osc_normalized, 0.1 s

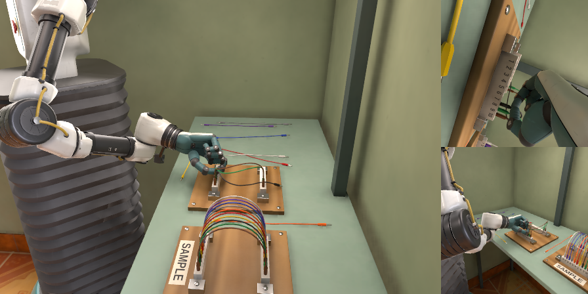R 219 -488 51, -8 -93 -36, 100 -8 0, 0, tips 17 41 106, 19 51 107, 7 45 63, -10 43 57, -22 41 51. Base. Camera -226 -1154 513, 51 74 -44, 82 -57 -1

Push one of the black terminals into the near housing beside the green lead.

[0.005, 0.004, 0.020, 0.000, 0.000, 0.000, 0.92, -0.003, -0.041, 0.014, -0.006, 0.044, 0.014, -0.003, -0.002, 0.011, 0.000, -0.006, 0.018, 0.000, -0.003, 0.010, 0.000, 0.000, 0.000]
